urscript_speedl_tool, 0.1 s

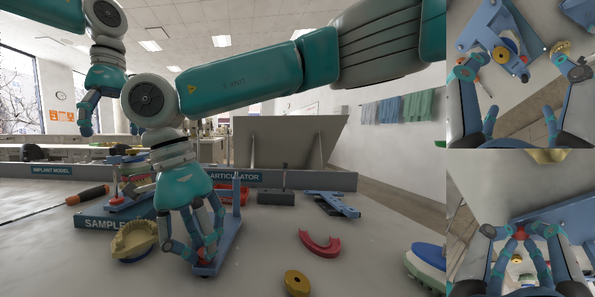R -29 168 202, 29 96 -6, 79 -21 57, 19, tips 0 -16 123, 17 0 123, 0 16 123, -15 0 123. L -235 -4 326, 0 100 1, 100 0 -8, 108, tips 0 61 123, 61 0 123, 0 -61 123, -61 0 123. Base. Camera 201, 0 11 99, 100 0 0

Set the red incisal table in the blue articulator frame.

speedl(in_tool([-0.001, 0.000, -0.012, 0.15, 0.13, -0.01]), a=5) # right
rq_move(206) # right
set_thumb([0.000, -0.014, 0.002]) # right
set_index([0.021, 0.000, 0.003]) # right
set_middle([0.000, 0.016, 0.001]) # right
set_ring([-0.017, 0.000, 0.001]) # right
speedl(in_tool([0.000, 0.000, 0.000, 0.00, 0.00, 0.00]), a=5) # left
rq_move(36) # left
set_thumb([0.000, 0.000, 0.000]) # left
set_index([0.000, 0.000, 0.000]) # left
set_middle([0.000, 0.000, 0.000]) # left
set_ring([0.000, 0.000, 0.000]) # left
set_base([0.000, 0.000, 0.00])
